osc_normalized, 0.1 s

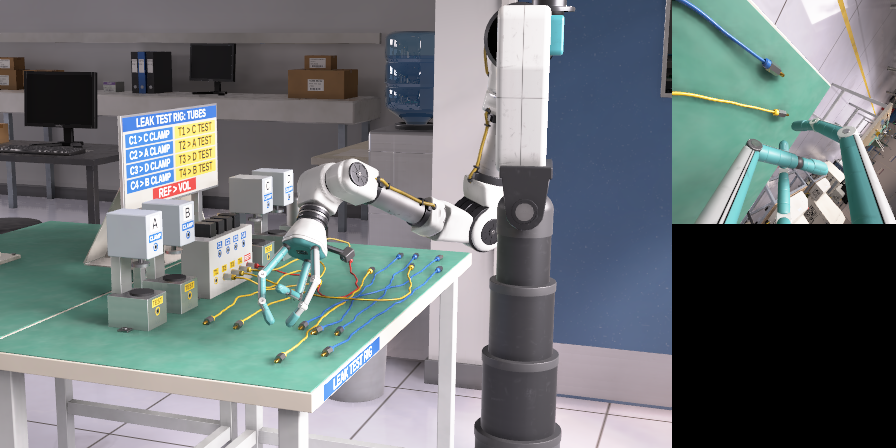R 415 173 62, 11 66 -74, 12 73 67, 49, tips 0 53 154, 17 10 199, -17 10 200. Base. Camera -22 1854 562, 20 -96 -18, -98 -20 0

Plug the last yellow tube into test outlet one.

[-0.002, 0.005, -0.029, 0.000, 0.000, 0.000, 0.44, 0.000, 0.000, 0.000, 0.000, 0.000, 0.000, 0.000, 0.000, 0.000, 0.000, 0.000, 0.000]
